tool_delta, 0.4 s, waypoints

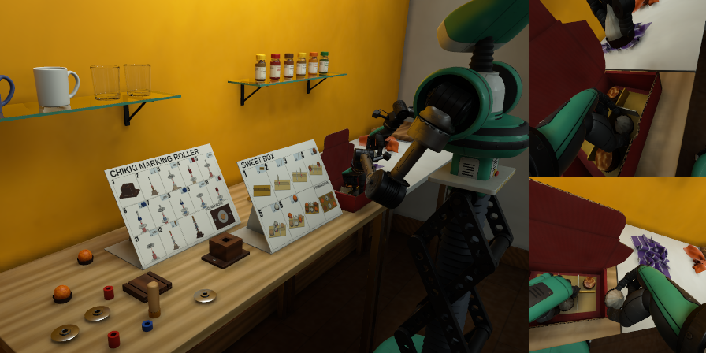R 460 492 1750, -8 98 -19, -41 14 90, 22, tips 15 21 124, 15 71 125, 6 45 63, -10 43 56, -22 42 51. L 390 620 1674, 13 99 8, 20 5 -98, 26, tips 15 -18 124, 15 -73 125, 7 -45 63, -10 -43 56, -22 -42 51. Base. Camera 660, 1 32 95, 100 -3 0

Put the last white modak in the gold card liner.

R522505516499501507484t501515497i502487497m500499500r500500500l501499501 L494517425500501502502t500501500i500497500m500501508r500502506l501502504 B500500500
